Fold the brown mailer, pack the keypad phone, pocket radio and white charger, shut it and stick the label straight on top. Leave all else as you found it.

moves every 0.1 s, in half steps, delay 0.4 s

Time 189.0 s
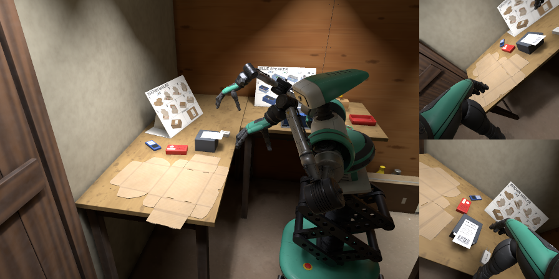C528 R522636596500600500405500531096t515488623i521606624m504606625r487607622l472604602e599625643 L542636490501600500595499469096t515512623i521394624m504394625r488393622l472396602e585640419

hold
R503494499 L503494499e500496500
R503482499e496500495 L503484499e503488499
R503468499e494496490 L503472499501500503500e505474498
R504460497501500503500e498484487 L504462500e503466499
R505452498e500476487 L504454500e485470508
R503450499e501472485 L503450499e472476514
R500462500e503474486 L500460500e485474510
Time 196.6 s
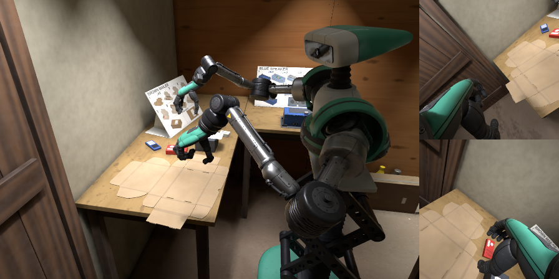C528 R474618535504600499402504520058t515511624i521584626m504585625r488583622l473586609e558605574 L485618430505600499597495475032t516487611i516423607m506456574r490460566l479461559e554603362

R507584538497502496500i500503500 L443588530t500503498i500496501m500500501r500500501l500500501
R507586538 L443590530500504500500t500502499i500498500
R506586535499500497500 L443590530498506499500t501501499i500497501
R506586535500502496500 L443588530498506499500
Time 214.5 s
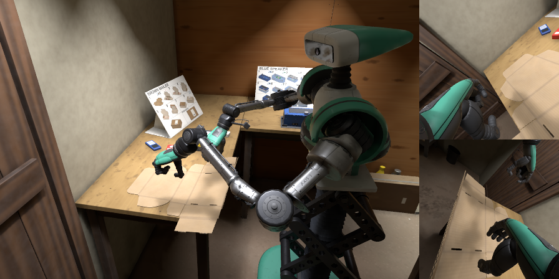C528 R503666524492599508434501425055t515512624i521582625m504582625r488583622l472584609e588625589 L458648458496600502595504469027t517482606i517424608m506456574r490460566l478461560e541628389

R509464546495534497500 L501500498
R509466546496534498500
R507466547496534498500
R507466547494536499500 L500502500
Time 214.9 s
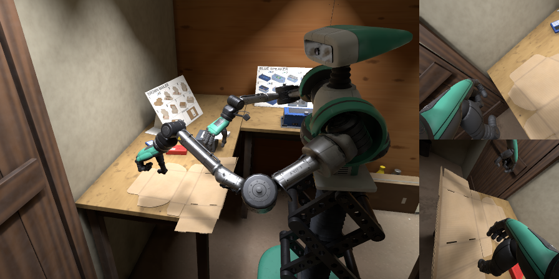C528 R505660533494600506419499442055t515512624i521582625m504582625r488583622l472584609e594619595 L446645458500600500596500472027t517482606i517424608m506456574r490460566l478461560e532622399

R507466547494536499500
R509466543495532497500
R506478526496520498500
R502492508
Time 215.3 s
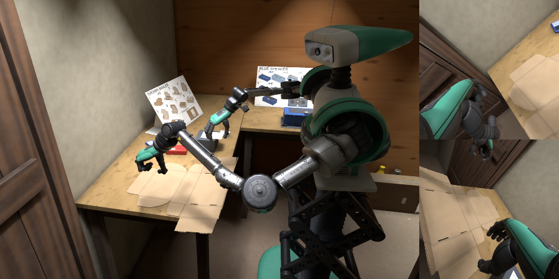C528 R507651544497600503405498468055t515512624i521582625m504582625r488583622l472584609e600614599 L446645458500600500596500472027t517482606i517424608m506456574r490460566l478461560e533622399

hold
hold
hold
R500500500
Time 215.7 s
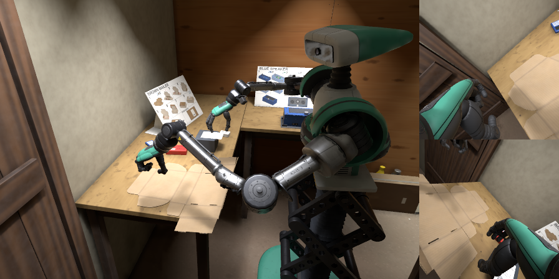C528 R508646551498600499401498487055t515512624i521582625m504582625r488583622l472584609e604610601 L447645458500600500596500472027t517482606i517424608m506456574r490460566l478461560e533623399

L503498499
hold
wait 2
R500504500 L500504500
R500514500e498518499 L500514500e499518502
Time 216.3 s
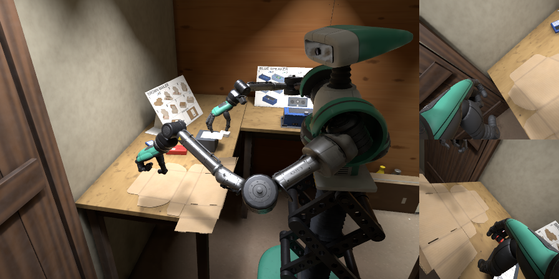C528 R508646551498600499401498487055t515512624i521582625m504582625r488583622l472584609e604610601 L447645458500600500596500472027t517482606i517424608m506456574r490460566l478461560e533623399

R500528500e496538500 L500530500e497540505
R500542500501500498500e496552500 L500544500e496558507
R498550499e496552500 L497550501e496562507
R498552499e497550501 L499554502498500499500e497560505
R500546500e498548504 L502548501e495556504
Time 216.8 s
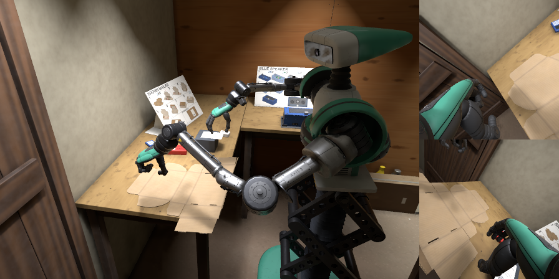C528 R508647551498600499401498487055t515512624i521582625m504582625r488583622l472584609e604611601 L447646457500600500596500472027t517482606i517424608m506456574r490460566l478461560e533624399

R502540501e498544504 L502540501e495554502
R500540500e495544504 L500540500e495554502
R500538500e495542504 L500536500e493554501
R500540500e495544504 L500540500e493556501
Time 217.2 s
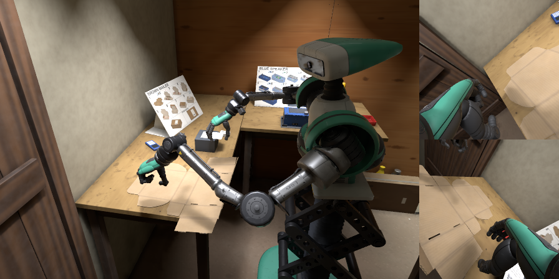C528 R508659551499600500401499487055t515512624i521582625m504582625r488583622l472584609e604622601 L447659458501600499596499472027t517482606i517424608m506456574r490460566l478461560e532637400

R500540500e495544504 L498540499e493556501
R500540500e495544504 L500542500e492556502
R500540500e495542504 L500538500e492556502
R502540501e497540505 L501536498e492556502
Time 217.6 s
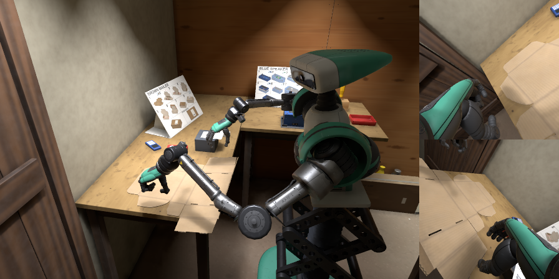C528 R508668551499600500401499487055t515512624i521582625m504582625r488583622l472584609e603632602 L447668458500600499596499472027t517482606i517424608m506456574r490460566l478461560e531649401

R502534501e496538507 L501532498e490556501
R501528498e494540506 L500526500502500501500e487556502
R501518498e493536505 L502516501e486548506
R500504500e498518504 Le492526507
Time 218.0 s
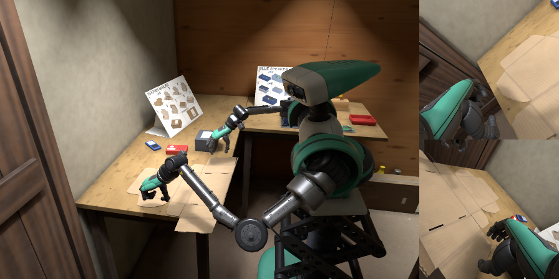C528 R508677551499600500401499487055t515512624i521582625m504582625r488583622l472584609e602641603 L446677458500600499596499472027t517482606i517424608m506456574r490460566l478461560e530661401

R502496501499500502500e502504501 L501496498
R503496499e503500499
Re501502498
hold
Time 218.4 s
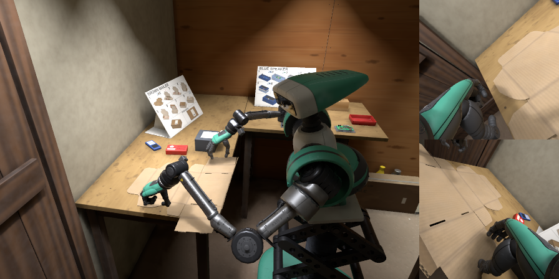C528 R508683551498600500401498487055t515512624i521582625m504582625r488583622l472584609e601649604 L447682458500600500596500472027t517482606i517424608m506456574r490460566l478461560e527673402

R500506500t500498500i500502500m500502500r500502500l500502500 L498504504
R502522496501502498500t500492500i500508500m500508500r500507500l501504500 L478508524499496497500
R506540494501504498500t500491500i500509500m500509500r500508500l501505500 L454510548498492495500
R505550496501504498500 L434514567497490489500
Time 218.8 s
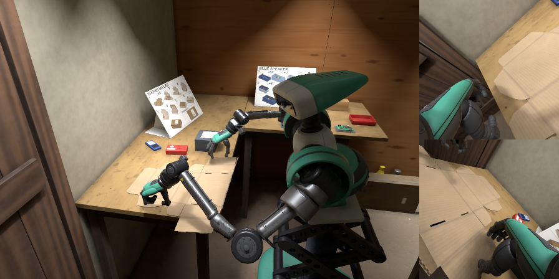C528 R508682551498600500401498487055t515512624i521582625m504582625r488583622l472584609e601650604 L447681457500600500596500472027t517482606i517424608m506456574r490460566l478461560e527673402

R503550499 L426516574497490489500
R500532500l499503499 L428516575498490492500
L432520572498490492500
L451532553498492495500
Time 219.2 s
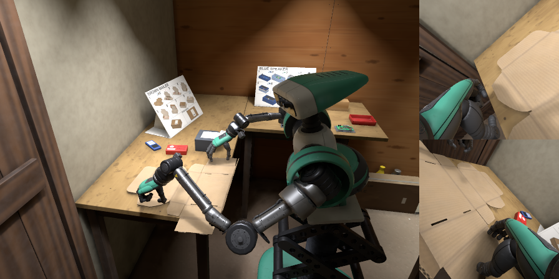C528 R509687550499600500401499488070t515505624i521589626m504590626r488590622l473589609e602651604 L440683464503600499597497475027t517482606i517424608m506456574r490460566l478461560e523671408

L477542526498496499500
L494534506
Rt501501501 L497514501
L496504503
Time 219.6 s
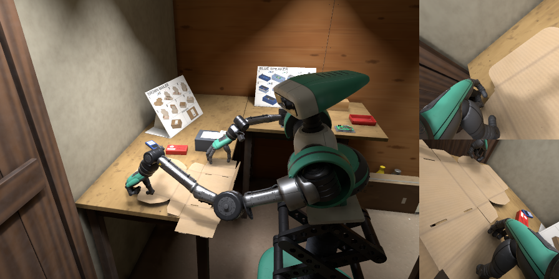C528 R509689550499600501401499489073t514502624i521591625m504591625r488591622l472592608e601653603 L426686479512599498598488482027t517482606i517424608m506456574r490460566l478461560e514658430

Rm501501501
hold
L499508502
L499516502
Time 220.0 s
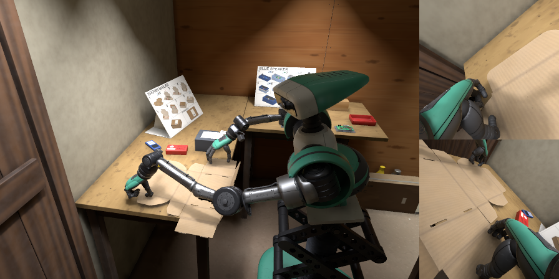C528 R509689550499600501401499489073t514503624i521591625m504591625r488591622l472593608e601653603 L425691480512599498598488483027t517482606i517424608m506456574r490460566l478461560e514656434

L502518501
Rm501501502 L506514501t499499500
Rt502501501 L510508499
L515504497
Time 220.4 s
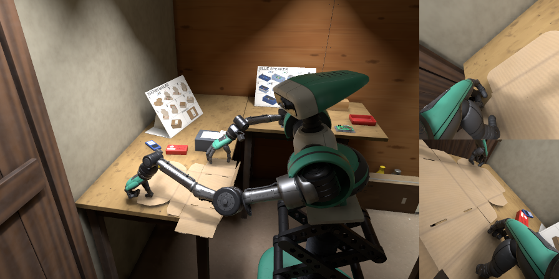C528 R509689550499600501401499489073t515503624i521591625m504591625r488591622l472593608e601653603 L425692481512599498598488483027t517482606i517424608m506456574r490460566l478461560e514657434

L517504498
Rt501499500 L517504498i499500500
Rt501503500i500498500m500499500 L513498493499506497500i499501500
Rt501508500i500495500m500498500 L508492489498514495500i500503500
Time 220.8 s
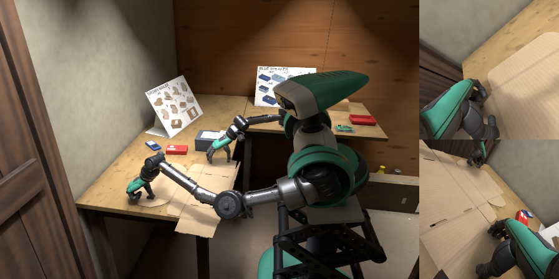C528 R509689550499600501401499489073t515503625i521591625m504590625r488591622l472593608e601653603 L427694480511599498598488484026t516482606i517424608m506456574r490460566l478461560e515659433

Rt501510500i500495500 L507476490498512495500
Rt501509500 L507460495i500505499
Rt502507500i500498500m499499500 L514446499
Rt502506500i500499500m499500500 L522436498
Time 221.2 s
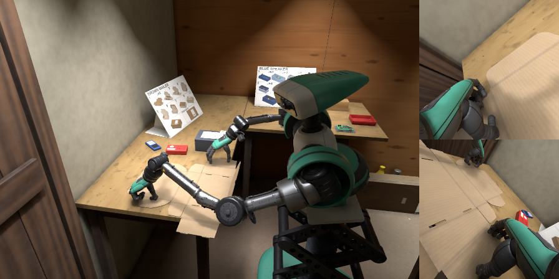C528 R509689550499600501401499489073t514502624i521590625m505590625r488591622l472593608e601653603 L430694478512599497597488481028t516481606i516422608m506456574r490460566l478461560e516663429

Rt502505501 L530428498i501506499
Rt503504501i500500501 L539424496
Rt503504501 L550422495i501507498e495490479
Rt503504501i500501500m500501501 L560420494501502498500i501508498e496490478
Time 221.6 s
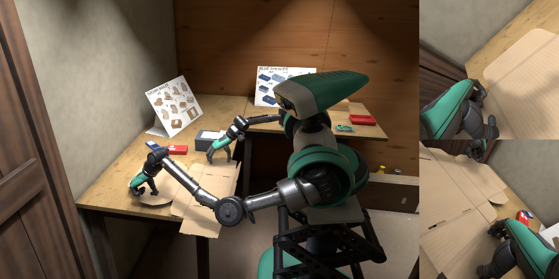C528 R509689550498600500401498489073t513501624i521589625m505590625r488591622l472593608e601653603 L433684476513599497596487477028t516481606i516422608m506456574r490460566l478461560e516661427

L570426488499514497500i501508498
Rt504504501 L575436483499530497500i501508499
L581448480499538497500e502494449
Rt505504501 L587458478497540496500e503482427
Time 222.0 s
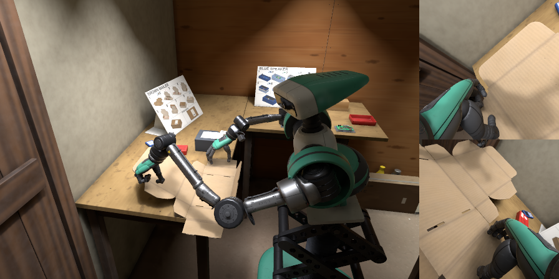C528 R509689550498600500401498488073t511501624i521588626m504590625r488591622l472593608e602652603 L442667474512599497597487478027t516481606i516422608m506456574r490460566l478461560e515659423

Ri499503500 L592472477498542495500e509478416
Rt507504501 L595484476498542495500e518476412
L597498475496542495500i500503501e527476408
L594502473497542496500i500501501e534470407
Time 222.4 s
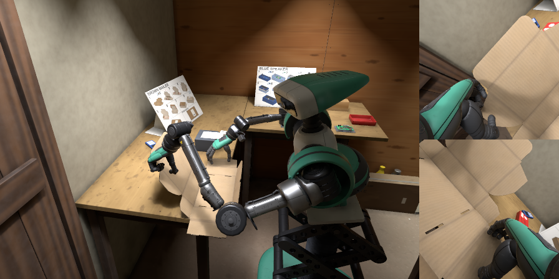C528 R509689550498600501401498488073t509500623i522587625m504589625r488591622l472593608e602652603 L458652468510599495591489459025t516481606i517426606m506456574r490460566l478461560e515658415

L591514474498540495500i500500501e543470407
L585522473500540496500i500499500e547484421
L577532475499540497500i500498500e548504435
L570540479499540497500
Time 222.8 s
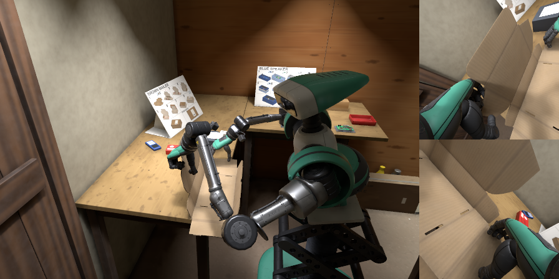C528 R509689550498600501401498488073t508500623i522588625m504590625r488591622l472593608e602652603 L479648462508599491575488434024t516481606i517429607m506456574r490460566l478461560e518653396

L562546481499538497500i500499500
L555552482499538497500i499499500
L544554485499538497500
L533550488499538497500i499499500
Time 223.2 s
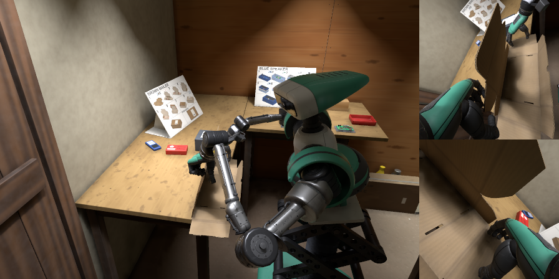C528 R509689550498600501401498488073t508500623i521588625m504590625r488591622l472593608e602653603 L497653456506599488552487416025t516481606i517427607m506456574r490460566l478461560e528650379

L520540493499536497500
L512530495499532497500
L503518499499520497500i499499501
hold
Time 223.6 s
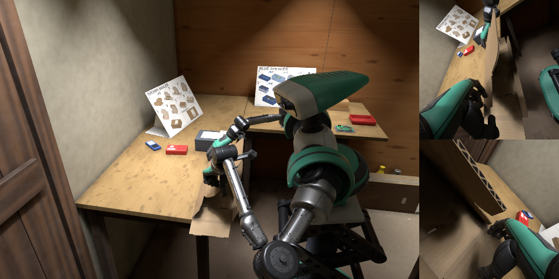C528 R509689550498600501401498488073t508500623i521588625m504590625r488591622l472593608e602652603 L508664452503599487527486405026t516481606i516425607m506456574r490460566l478461560e539653369

L481484506
L462460511
L443446517500494500500
L431440519500486500500
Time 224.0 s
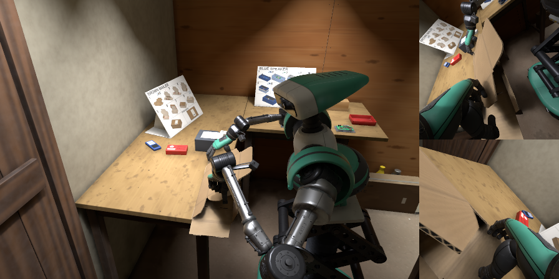C528 R509689550498600501401498488073t508500623i521588625m504590625r488591622l472593608e602652603 L511669451501599486508486401026t516481606i516425607m506456574r490460566l478461560e543654367

L421444521500482500500
L413452523499480502500i500500499
L406462527497480501500
L403472528500482500500i500501499
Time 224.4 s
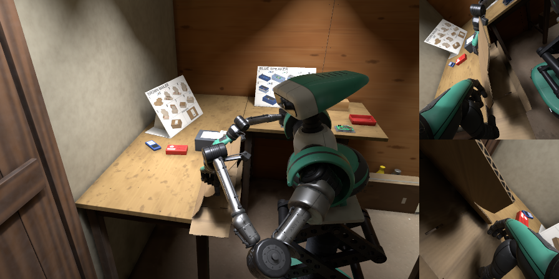C528 R509689550498600501401498488073t508500623i521588625m504590625r488591622l472593608e602652603 L502660453502599487511487401026t516481606i516424608m506456574r490460566l478461560e535654373

L401488528500482500500
L399500527499480502500
L399512527498480504500
L399522527499480502500
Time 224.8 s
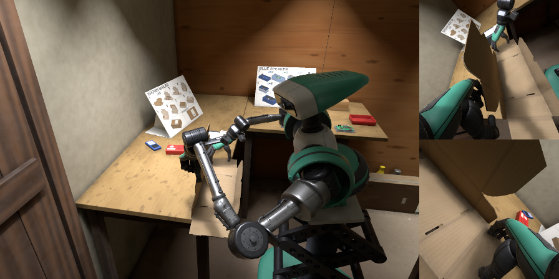C528 R509689550498600501401498488073t508500623i521588625m504590625r488591622l472593608e602652603 L484650458504599486524486404026t516481606i516424608m506456574r490460566l478461560e523650385

L407534525501480503500
L416542525501482503500t501500500
R501522503 L411546518499482502500
R501512503 L400544508498482504500
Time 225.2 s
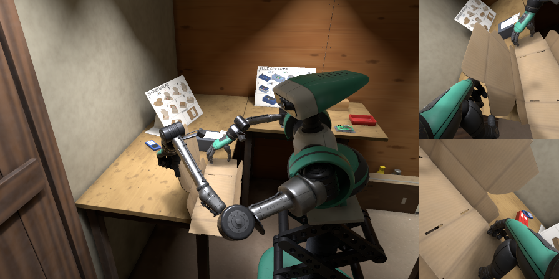C528 R509689550498600501401498488073t508500623i521588625m504590625r488591622l472593608e602652603 L464649463506599487537486408026t516481606i516425607m506456574r490460566l478461560e516646397

R499496502 L417532469500486504500t501500500
R499478502 L449516422i500500501
R500456500t501500500i500501500 L492506400503488506500
R502444496 L533504409509478509500t499500500
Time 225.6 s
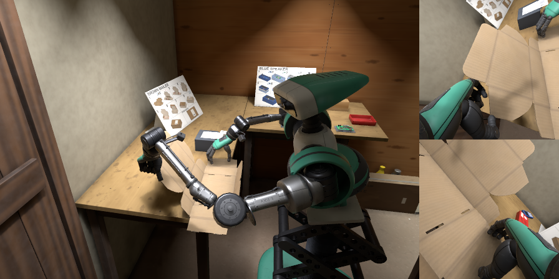C528 R509689550498600501401498488074t510501623i521588625m504590625r488591622l472593608e602652603 L446657467509599488549485414026t516482607i516425607m506456574r490460566l478461560e512644407

R501460498 L562504436512472511500
R500484500 L578504465512468511500i500500499
L579506484513470509500
L572506489511472508500
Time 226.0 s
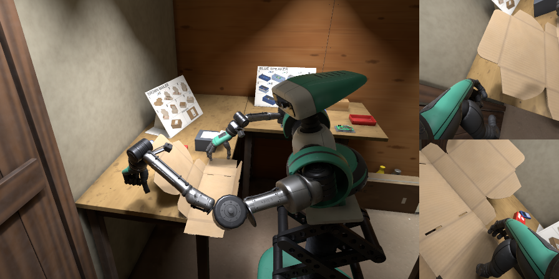C528 R509685550499600500401499489072t515503624i521590625m504591625r488591622l472593608e601652604 L437660455507599490556487418026t517482607i516425608m506456574r490460566l478461560e513643404

L547504493509482505500
L519504499
hold
hold
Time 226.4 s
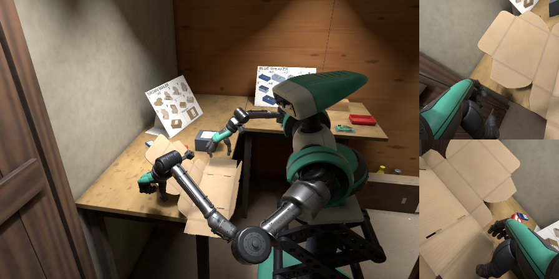C528 R509679550499600500401499489073t515503624i521591625m504591625r488591622l472593608e600651604 L453661445498600500575501433026t516482607i516425607m506456574r490460566l478461560e526653383

L500500500
hold
hold
L503500499
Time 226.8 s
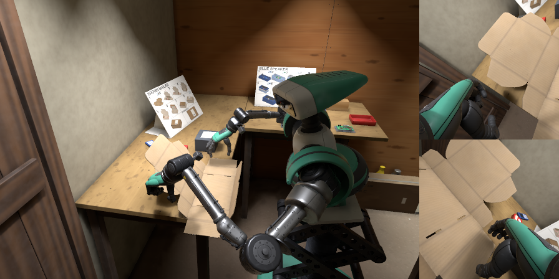C528 R509679550499600500401499489073t515503624i521591625m504591625r488591622l472593608e600651604 L457662445497600502578504438026t516482607i516425607m506456574r490460566l478461560e531654377

hold
hold
L500502500
hold
R500496500 L500498500
